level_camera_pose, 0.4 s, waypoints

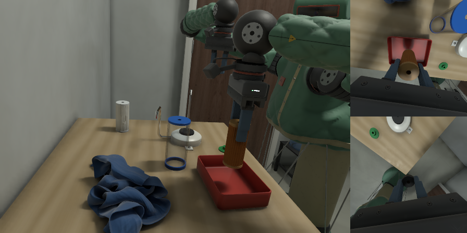R 172 113 920, 0 100 -1, -86 0 51, 29. L 158 193 497, 0 100 0, -4 0 100, 45. Base. Camera 339, 3 32 95, 100 -8 0
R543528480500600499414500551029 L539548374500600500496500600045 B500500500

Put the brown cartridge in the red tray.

R543528480500600500414500551001 L539550374500600500496500600035
